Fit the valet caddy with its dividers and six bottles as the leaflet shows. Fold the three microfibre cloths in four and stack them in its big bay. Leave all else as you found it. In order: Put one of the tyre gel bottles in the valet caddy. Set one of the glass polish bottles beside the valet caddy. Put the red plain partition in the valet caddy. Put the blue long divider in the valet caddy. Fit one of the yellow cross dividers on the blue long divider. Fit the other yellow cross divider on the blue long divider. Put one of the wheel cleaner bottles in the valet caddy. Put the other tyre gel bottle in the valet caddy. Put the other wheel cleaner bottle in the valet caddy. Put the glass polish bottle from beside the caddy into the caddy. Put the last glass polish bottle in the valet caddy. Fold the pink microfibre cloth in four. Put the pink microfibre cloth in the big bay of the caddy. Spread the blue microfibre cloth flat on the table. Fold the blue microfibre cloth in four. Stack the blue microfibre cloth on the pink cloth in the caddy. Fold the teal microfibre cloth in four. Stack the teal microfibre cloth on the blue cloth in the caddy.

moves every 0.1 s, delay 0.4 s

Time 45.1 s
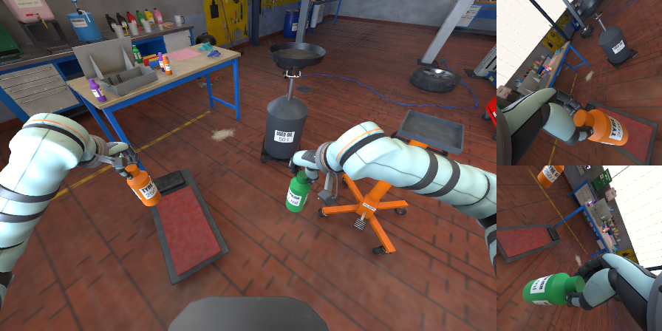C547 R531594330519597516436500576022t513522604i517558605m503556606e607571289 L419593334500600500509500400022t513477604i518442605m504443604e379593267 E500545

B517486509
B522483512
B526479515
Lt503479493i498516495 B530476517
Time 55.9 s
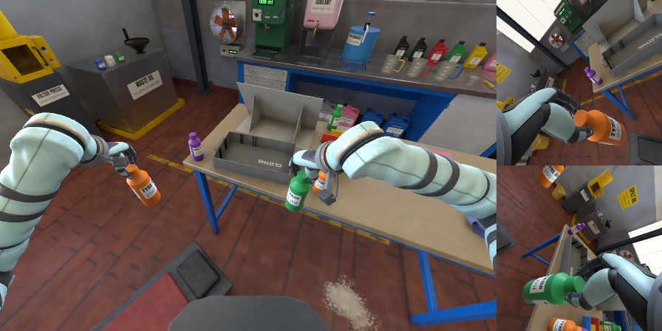C546 R532593330520597517436500576022t513522604i517558605m504556606e608571290 L419593335500600500509500400022t513477604i517442605m504443604e381593268 E500545

B531450545
B532449546
B531450546
B529453543
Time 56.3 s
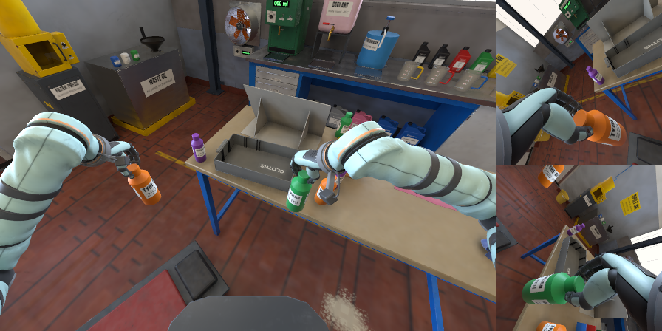C546 R533593331520597517436500577022t513522604i517558605m504556606e609571287 L421593335500600500509500400022t513478604i517442605m504443604e380593270 E500545

B525459537
B520467530
B514476521
B508487511
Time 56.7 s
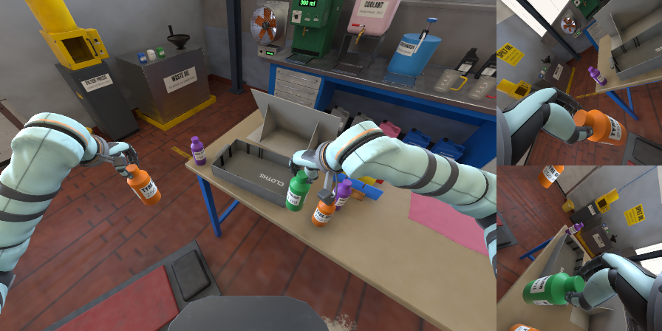C546 R531594330519597516436500576022t513522604i517558605m504556606e605571286 L419593335500600500509500400022t513477604i517442605m504443604e377593268 E500545

B506495504
B515494504
B529488507
Rt500517495i500490497 B538483509
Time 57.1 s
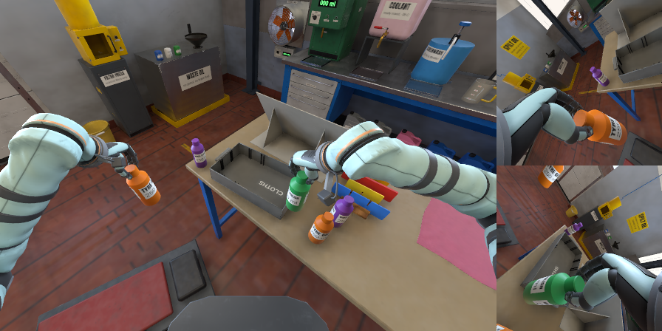C547 R531594329519597516435500576022t513522604i517558605m504556605e605571289 L418593334499600500509500400022t513477604i517442605m504443604e378593266 E500545

B540482509
B534485508
B521491505
hold
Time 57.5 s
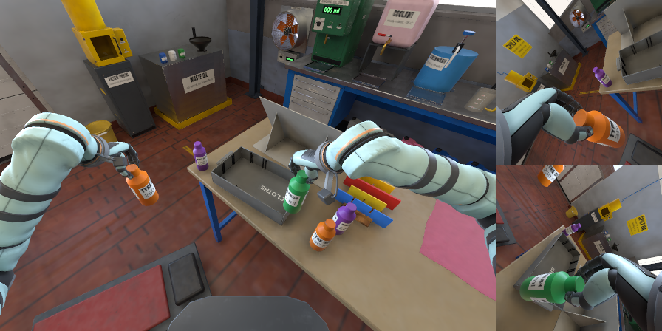C546 R532593331520596517435500576022t513522604i517558605m504556606e611571293 L420593336500600501509501400022t513478604i517442605m504443604e383593271 E500545

Rt500518494i500489497m500492497
Rt500519494
hold
hold
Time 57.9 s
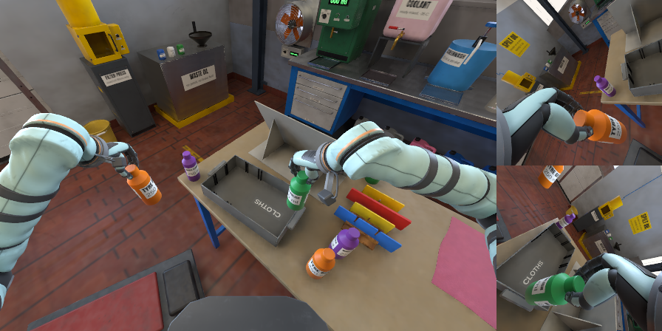C547 R531594327519597516435500576022t513522604i518558605m504556605e605570285 L418594332499600499509499400022t513478604i517442605m504443604e377592261 E500545

hold
hold
Rt501517494i499490497
hold
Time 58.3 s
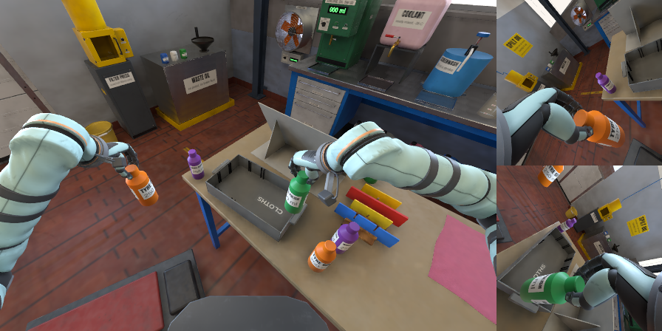C546 R532593331520596517436500576022t512522604i518558605m504556605e610571293 L420593336500600501509501400022t513478604i517442605m504443604e382593270 E500545

hold
R505500497500499500500t502518494
R513504498500498500500t502519494i499489497
R518507496500498500500t502520494i499488497
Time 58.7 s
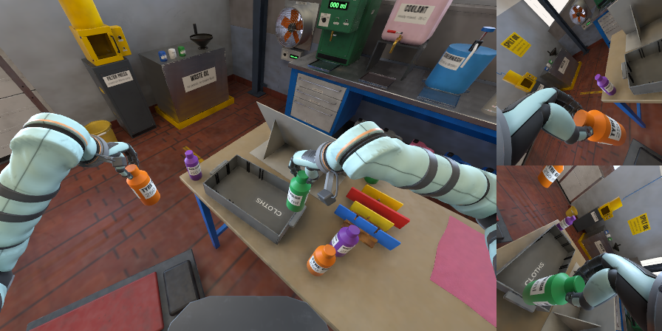C547 R531593329520597517436500576022t512522604i518558605m503556605e608571289 L419593334500600500509500400022t513478604i517442605m504443604e380593267 E500545

R521508494500497500500
R523508491500497500500
R523509490500497500500t502518494 Lt502481493m500503499
R522510491501497500500t502517495i499489497
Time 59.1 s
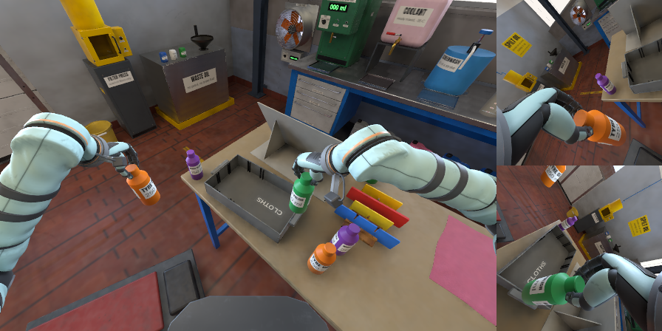C546 R535595329519597517434500575022t512522604i518558605m503555605e611572287 L419594335500600500509500400022t513478604i517442605m504443604e381593268 E500545

R521512492501497500500t502516495i499490497m500493497
R517517495500498499500 Lt502479493m500504499
R512521496499498499500t500515496e504513482 Li500516495
R507523497500499500500t500516496m501493498e500517485 Lt503478492
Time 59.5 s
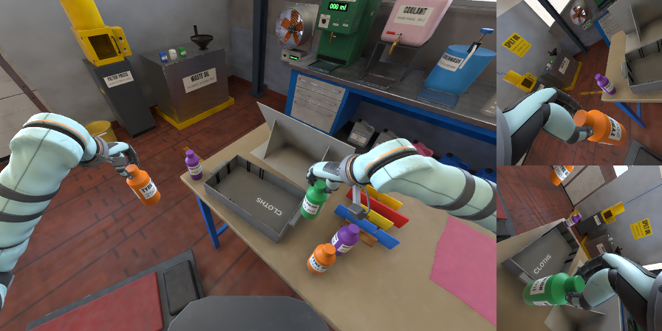C546 R545600326518597518431500572022t513522604i518558605m503556605e618573276 L419593335500600500509500400022t513477604i517442605m503443604e380593267 E500545

R503524498t500517495
R500524498
R499523498 Lt503480493
R500521499
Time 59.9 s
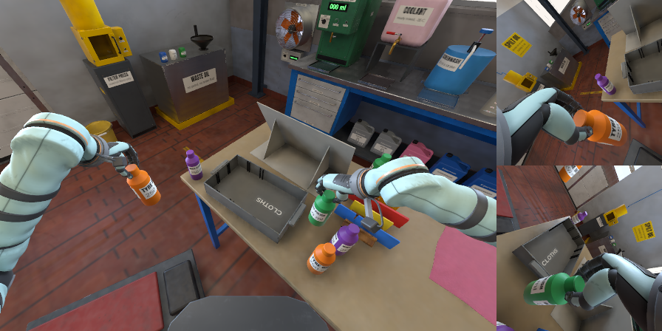C546 R551609324518597519428500569022t513522604i518558605m503555605e623576265 L419593335500600500509500400022t512477604i517442605m503443605e380593268 E500545

R500518499t501516495i500491498
R500514498
R500509498 Lt503481494i499515496
R500504498
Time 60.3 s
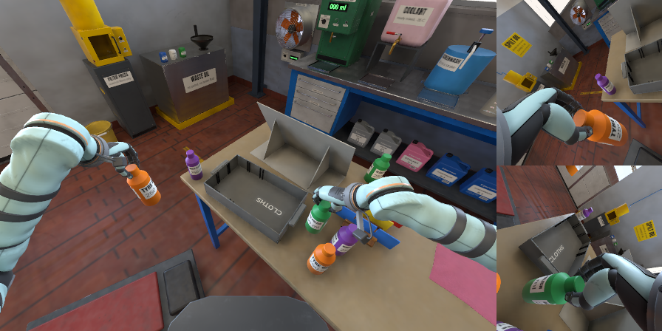C546 R552622325518596519428500570022t513522604i518558605m504555606e622585259 L419593335500600500509500400022t512477604i518442605m503443605e380593268 E500545

hold
Lt502482494i499515495m501503499
Lt502483495i500514496
hold
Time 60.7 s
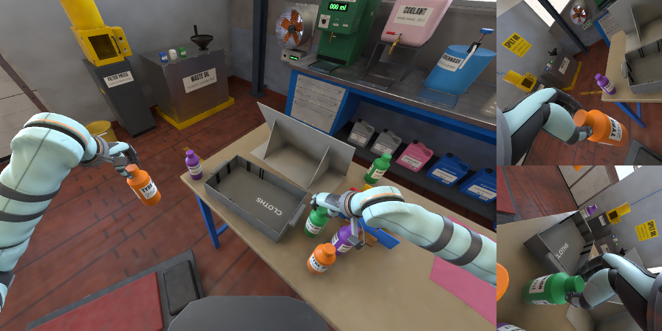C546 R552627324518596519428500570022t513522604i518558605m504556606e620588257 L419593335500600500509500400022t513477604i518442605m503443605e380593268 E500545

Lm500503499
R500498499
R500499500
R500500500
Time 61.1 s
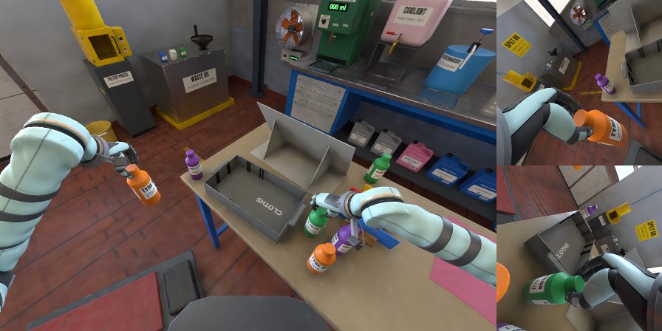C546 R552627324518596519428500570022t513522604i518558605m504556606e621588257 L419593335500600500509500400022t513477604i518442605m504443605e380593268 E500545

R500501500
R501502500
R501502500
R501501500500499500500
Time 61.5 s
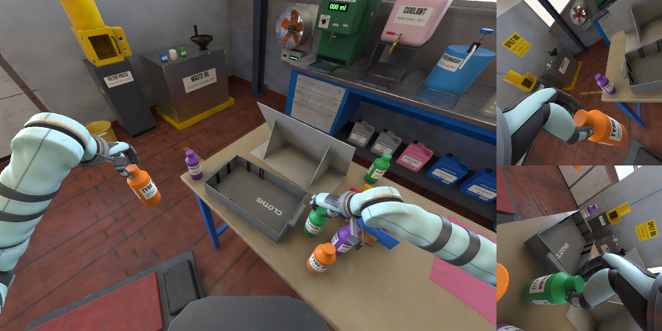C546 R552627325518596519428500570022t513522604i518558605m504556606e620588258 L419593335500600500509500400022t513477604i518442605m504443605e380593268 E500545

R501500500
Lt503482494i498514495
R500499499
hold
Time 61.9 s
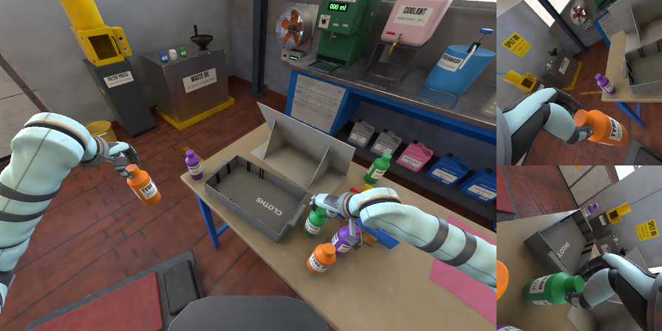C546 R552629325518597519428500569022t513522604i518558605m504556606e620589257 L419593335500600500509500400022t513477604i518442605m504443605e380593268 E500545

Lt503479493i500516495m500504499
Lt503477491i500517494m500505498
Lt503475491i500520494m500508498
hold
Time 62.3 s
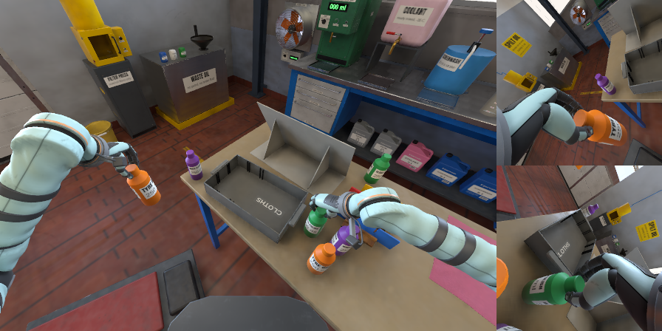C546 R552629326518597519428500569022t513522604i518558605m504556606e620589257 L419593335500600500509500400022t513477604i517442605m504443605e380593268 E500545

hold
Lt502477492i499518494m501506498
R500498499 Lt502479493i499517494m501505498
hold
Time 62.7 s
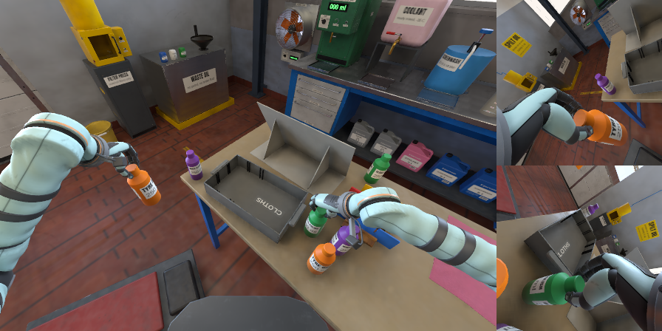C546 R552629326518597519428500569022t513522604i518558605m504556606e620589258 L419593335500600500509500400022t513477604i518442605m503444605e380593268 E500545

hold
hold
hold
hold
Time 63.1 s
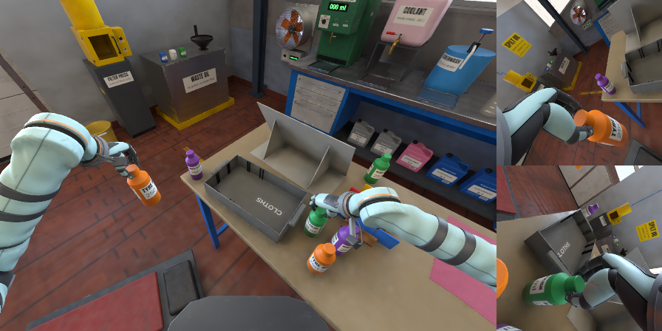C546 R552629326518597519428500569022t513522604i518558605m504556606e620589258 L419593335500600500509500400022t513478604i518442605m504444605e380593268 E500545

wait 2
Rt501511497i499493498m500495498 Lt502480493i499516495
Rt500503500i500498500m500498500 Lt502482495i499514496m500504499
Rt500499500i500501500m500501500 Lt502483495i500513496m500503499
Rt500499500i500502500m500502500 Lt501485496i500512496
Rt500499500i500502500m500502500 Li500512497m500502499
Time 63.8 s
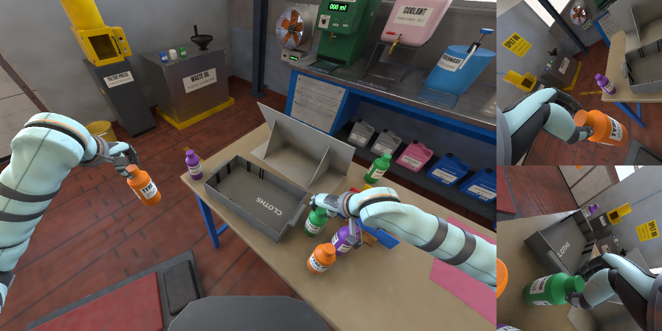C546 R552629326518597519428500569022t513522604i518558605m504556606e620589258 L419593335500600500509500400022t513478604i518442605m504444605e380593268 E500545

Rt500498500i500503500m500503500 Lt501486496i499511497
Rt500494500i500506500m500508500 Lt502485496
Rt500489499i500509500m500511499 Lt502484496i499512497m500503499
Rt500490499i500506500 Lt502482495i500513496m500504499
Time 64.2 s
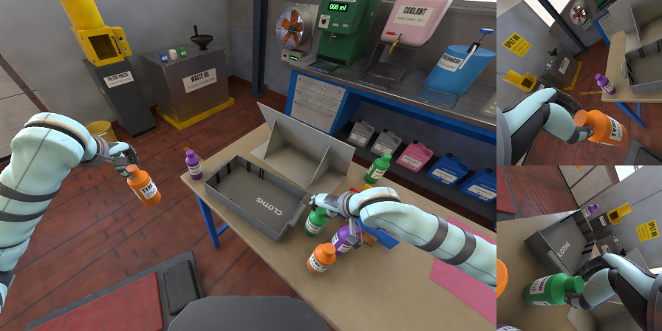C546 R552629326518597519428500569026t513520605i518560605m503557606e620589258 L419593335500600500509500400022t513478604i518442605m504444605e380593268 E500545

Rt500495500 Li500514496
Rm500501500
Lt502484495
hold
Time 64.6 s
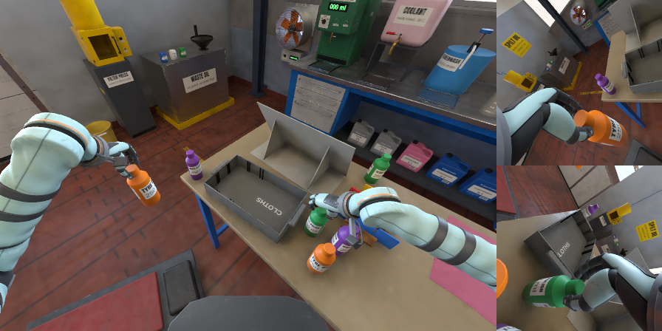C546 R552629326518597519428500569042t513513604i518567605m503566606e620589258 L419593335500600500509500400023t513478604i517442605m503444605e380593268 E500545

Lt502485496i499513496
Ri499500500
Li499512496m500503499
hold
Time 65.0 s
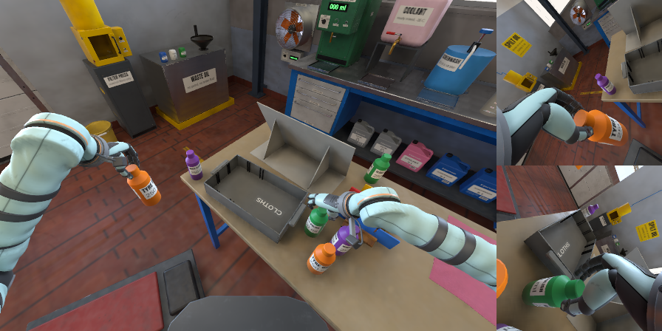C546 R552629326518597519428500569047t512509604i518569605m503569605e620589258 L419593335500600500509500400022t513478604i518442605m503444605e380593268 E500545

hold
hold
Lt502483495i499513496m501504499
hold
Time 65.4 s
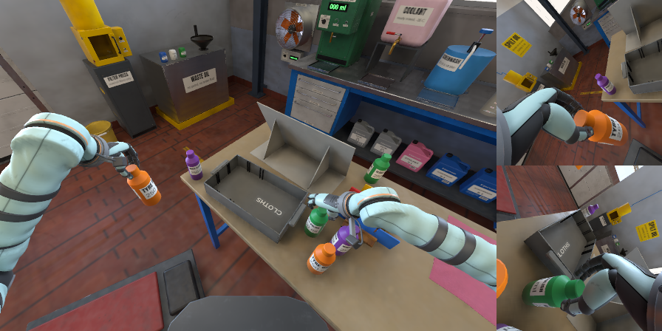C546 R552629326518597519428500569047t512509604i517569605m503569605e620589258 L419593335500600500509500400023t513478604i518442605m503444605e380593268 E500545

Lt502482494
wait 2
R499492499
R499484499499501500500
R500477500
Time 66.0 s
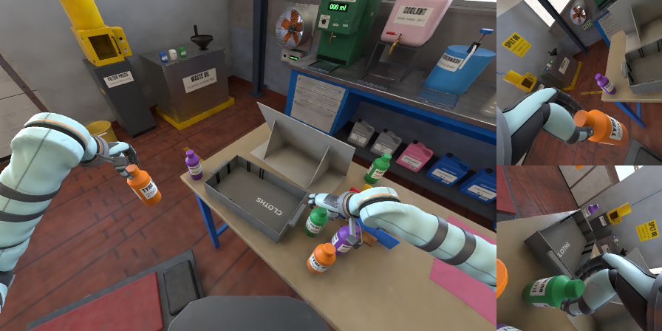C546 R552629326518597519428500569047t512509604i517569605m503569605e620589258 L419593335500600500509500400022t513478604i517442605m504444605e380593268 E500545

R501472501500502501500
R506471501499506502500
R511473501498509504500
R515479502498512505500
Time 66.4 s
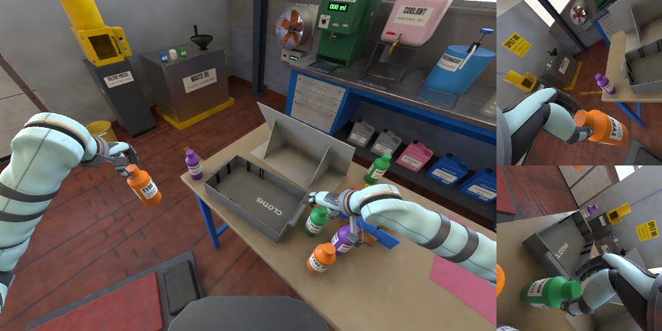C546 R552626326518597518428500569047t512510604i517569605m503569605e620587259 L419593335500600500509500400022t513478604i517442605m504444605e380593268 E500545

R518485502498514505500
R519489502497514505500
R518491502497514505500
R518492501498514505500
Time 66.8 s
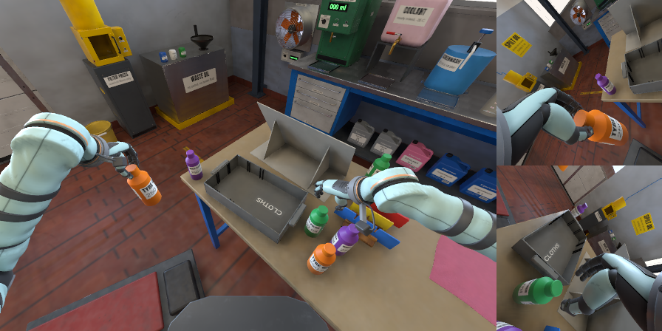C546 R554614326516597515434499575047t512510604i517569605m503569605e623579261 L419593335500600500509500400022t513478604i517442605m504444605e380593268 E500545

R519492501498514504500
R519492501498514504500
R518493501498515504500t500501500
R518494501498515504500e503495493
